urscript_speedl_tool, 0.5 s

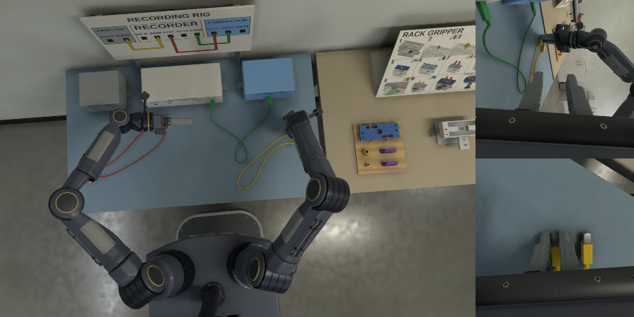R 227 1361 272, 14 99 10, 60 0 -80, 11. L -175 1204 266, 97 24 5, 25 -94 -22, 29. Base. Camera 1378, 0 99 11, 100 0 0

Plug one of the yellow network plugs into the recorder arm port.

speedl(in_tool([-0.050, -0.061, -0.119, 0.17, -0.01, -0.11]), a=5) # right
rq_move(255) # right
speedl(in_tool([-0.001, 0.002, 0.051, 0.00, 0.00, 0.00]), a=5) # left
rq_move(188) # left
set_base([0.000, 0.000, 0.000])
